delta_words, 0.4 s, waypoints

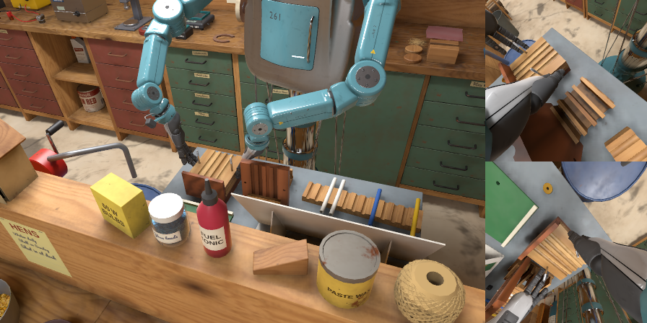R -159 689 898, 92 32 -24, -26 93 26, 29, tips 55 104 74, 27 143 97, 4 152 102. L 29 750 832, 50 86 -10, 77 -50 -41, 29, tips 56 -104 74, 26 -143 97, 4 -153 102. Base. Camera 835, -4 64 77, 100 6 0

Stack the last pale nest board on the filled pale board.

R right 6 down 2 near 2 tipnear 1 tipright 2 close 16t500500500i500495505m501495505 L left 5 down 2 away 2 tipleft 1 open 5t500500500i500500500m500490486 B500500500
